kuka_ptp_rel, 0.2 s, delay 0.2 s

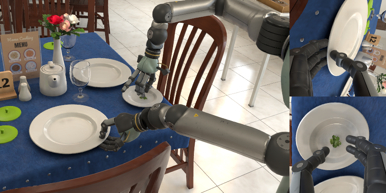R joints 92 106 -96 112 -75 0 74, 349 -566 41, 19 5 -98, 91 37 20, 34, tips 0 -26 145, 23 25 147, 0 25 147, -23 103 129. L joints 68 -19 -89 53 -24 -28 -97, 611 -375 38, 52 -62 -59, 37 -46 81, 2, tips 0 -7 141, 23 -26 146, 0 -26 146, -23 -26 146. Torso joints 619. Camera 964 397 731, -46 -71 -53, -87 49 9

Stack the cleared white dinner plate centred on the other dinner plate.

R: PTP_REL {A1 -4.54, A2 0.08, A3 6.31, A4 0.38, A5 -1.28, A6 1.83, A7 0.75}
R: GRIP(39.0)
L: PTP_REL {A1 0.02, A2 -0.04, A3 0.03, A4 -0.06, A5 -0.05, A6 0.01, A7 0.00}
L: GRIP(0.2)
